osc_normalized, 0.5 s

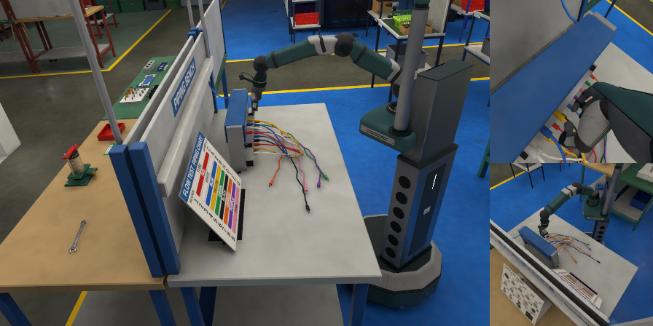R 477 536 203, -40 46 -80, 70 -40 -59, 12, tips 16 28 106, 17 66 107, 7 43 66. Base. Camera -841 1356 964, 72 -41 -55, -54 -84 -9

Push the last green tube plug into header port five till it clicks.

[-0.553, -0.031, 0.093, 0.096, -0.167, 0.440, 0.67, 0.006, 0.004, 0.003, 0.000, 0.000, 0.000, 0.000, -0.001, 0.028, 0.000, 0.000, 0.000]
